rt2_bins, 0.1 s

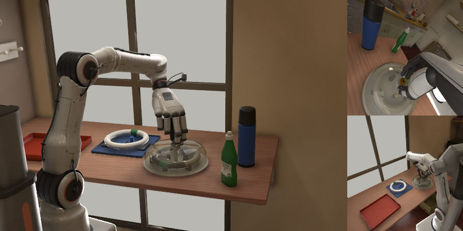R 518 -166 871, 0 -1 -100, -68 -73 0, 34, tips 22 39 177, 34 94 178, 9 94 177, -14 57 94, -30 55 85. Base. Camera -749 -806 1433, 85 43 -31, 44 -90 -3

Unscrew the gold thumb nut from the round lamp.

0 128 128 128 128 128 127 190 128 128 128 128 128 128 128 128 128 128 128 128 128 128 128 128 128 128
